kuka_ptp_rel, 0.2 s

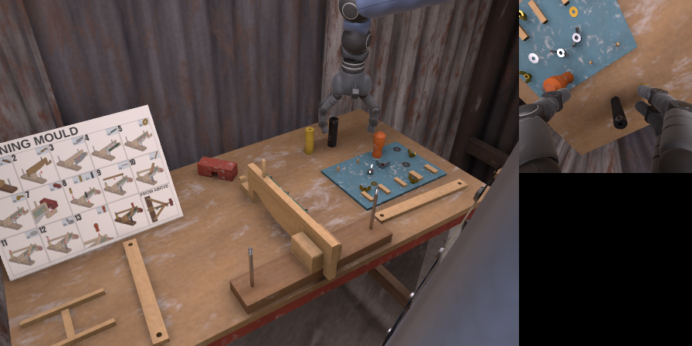R joints 95 52 -120 71 -66 10 62, 850 -607 930, 1 -1 -100, 65 76 0, 113, tips 0 -72 177, 15 64 178, -15 65 178. Torso joints 832. Base. Camera 58 247 1593, 67 -45 -59, -58 -82 -3

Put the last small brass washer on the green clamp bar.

PTP_REL {A1 0.47, A2 2.00, A3 0.17, A4 4.00, A5 -0.49, A6 -1.61, A7 -0.29}
GRIP(96.2)
SET_thumb({thumb_x 0.0, thumb_y 4.3, thumb_z 0.1})
SET_index({index_x 0.0, index_y -8.4, index_z 0.0})
SET_middle({middle_x 0.0, middle_y -7.7, middle_z 0.0})
SET_base({forward 0.0, left 0.0, turn_left 0.04})
